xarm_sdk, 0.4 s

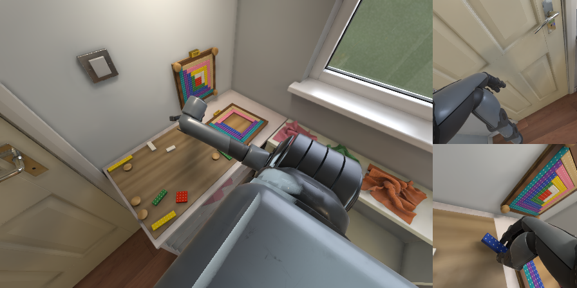R 539 -425 80, -1 -1 -100, 74 -67 0, 17, tips 17 31 124, 25 65 125, 6 64 125, -14 43 57. L 495 471 236, 0 0 -100, -100 0 0, 96, tips 17 13 122, 29 -106 123, 6 -107 125, -18 -107 121. Base. Head -50 51. Camera 99 -59 639, 40 -49 -78, -77 -64 0
right.set_servo_cartesian([538.6, -425.0, 80.1, -179.8, 0.7, 47.7])
right.set_gripper_position(152)
right.move_thumb(16.9, 30.5, 123.5)
right.move_index(25.1, 64.7, 124.7)
right.move_middle(5.6, 63.7, 124.8)
right.move_ring(-13.5, 42.7, 56.5)
left.set_servo_cartesian([494.7, 471.2, 235.9, 180.0, -0.1, -90.0])
left.set_gripper_position(850)
left.move_thumb(16.8, 12.6, 122.0)
left.move_index(29.1, -106.0, 123.5)
left.move_middle(5.6, -106.9, 124.6)
left.move_ring(-18.0, -107.0, 121.0)
base.move(0.0, 0.0, 0.0)
head.move(-50.3, 50.9)

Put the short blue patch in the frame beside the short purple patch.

right.set_servo_cartesian([488.7, -511.3, 78.8, -179.9, 0.3, 64.2])
right.set_gripper_position(19)
right.move_thumb(17.9, 40.0, 120.8)
right.move_index(25.1, 59.6, 123.5)
right.move_middle(5.6, 57.7, 122.7)
right.move_ring(-13.4, 42.8, 56.4)
left.set_servo_cartesian([494.8, 471.7, 235.8, 180.0, 0.0, -90.0])
head.move(-50.2, 50.9)
